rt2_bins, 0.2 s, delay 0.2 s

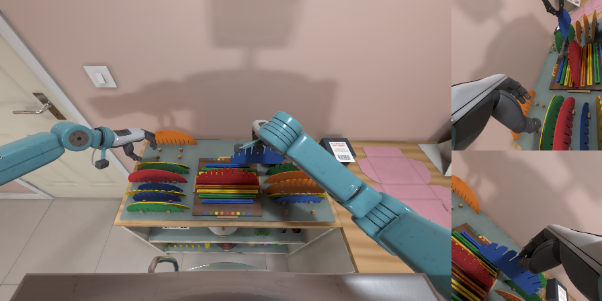R 478 -103 263, 7 -3 -100, 100 0 7, 0, tips 15 39 124, 21 51 125, 4 51 125. L 493 283 215, 10 -9 -99, -75 65 -13, 47, tips 15 -16 124, 21 -78 125, 4 -78 125. Base. Head 0 52. Camera 100 0 726, 61 0 -79, 0 -100 0

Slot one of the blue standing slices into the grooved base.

0 145 151 105 127 125 129 255 128 128 128 128 128 128 128 128 128 128 128 128 128 128 128 130 128 128 128 128 128 128 128 128 128 128 128 128 128 128
